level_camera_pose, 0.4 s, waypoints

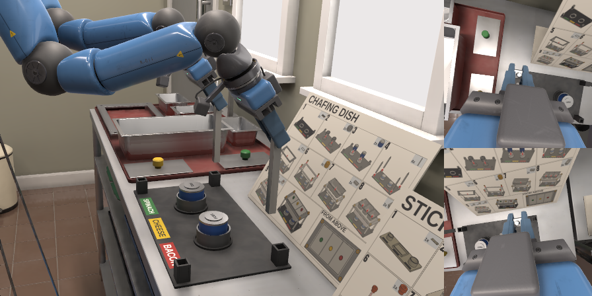R 114 251 818, 53 82 20, 35 0 -94, 15. L 4 263 1120, 54 82 19, 34 0 -94, 15. Base. Camera 490, 1 32 95, 100 -4 0
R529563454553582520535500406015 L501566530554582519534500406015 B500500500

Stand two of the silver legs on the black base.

R533566441552583520536500407007 L501571530554582519533500406008
